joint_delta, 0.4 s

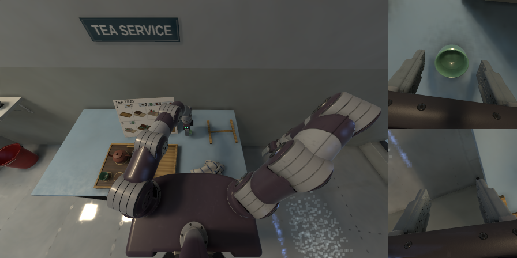R joints 48 24 35 102 1 19 -37, 291 -445 199, 0 0 -100, 20 98 0, 68. L joints -16 79 8 54 0 39 -76, 552 49 60, -1 0 -100, 100 -2 -1, 77. Torso joints 848. Base. Head 0 57. Camera 13 -2 910, 54 0 -84, 0 -100 0

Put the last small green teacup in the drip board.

R500500500501500500500500 L489592476418501511511500 B500500500
